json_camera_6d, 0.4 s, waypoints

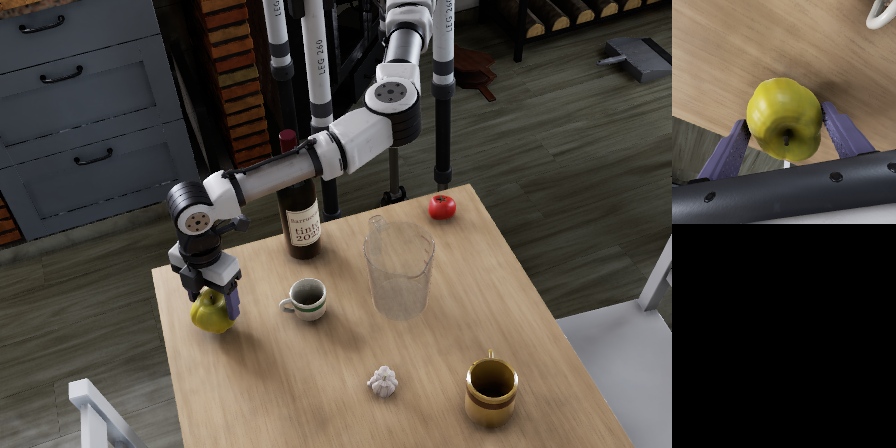R -210 136 1373, 5 72 70, 86 33 -39, 75. Camera 1134, -7 -69 -72
{"arm": {"position": [-0.210, 0.136, 1.373], "rotation": [0.511, -0.616, 0.599, 0.858, 0.329, -0.394], "gripper": 0.075}}

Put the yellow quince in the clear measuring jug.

{"arm": {"position": [-0.151, 0.084, 1.330], "rotation": [0.592, -0.585, 0.555, 0.805, 0.390, -0.448], "gripper": 0.072}}
